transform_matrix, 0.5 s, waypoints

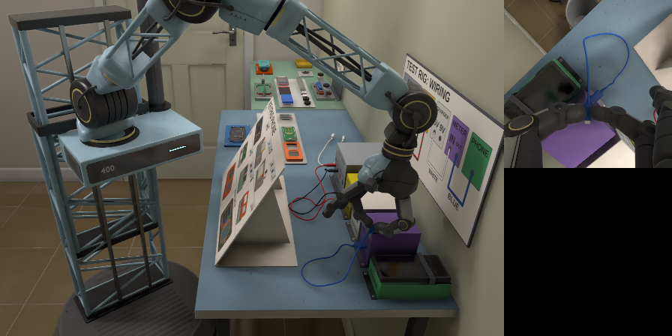R 732 330 113, -4 -13 -99, -99 -16 6, 5, tips 0 -15 158, 30 100 174, 0 14 161, -30 101 173. Base. Camera 1170 -339 683, -70 53 -49, 60 80 1
matrix: 0.164 -0.986 -0.040 0.732 -0.979 -0.158 -0.130 0.330 0.122 0.060 -0.991 0.113; gripper: 0.005; thumb: 0.000 -0.015 0.158; index: 0.030 0.100 0.174; middle: 0.000 0.014 0.161; ring: -0.030 0.101 0.173
base: 0.000 0.000 0.000

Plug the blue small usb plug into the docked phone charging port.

matrix: 0.164 -0.986 -0.039 0.733 -0.981 -0.158 -0.111 0.330 0.103 0.056 -0.993 0.107; gripper: 0.000; thumb: 0.000 -0.012 0.156; index: 0.030 0.101 0.174; middle: 0.000 0.009 0.158
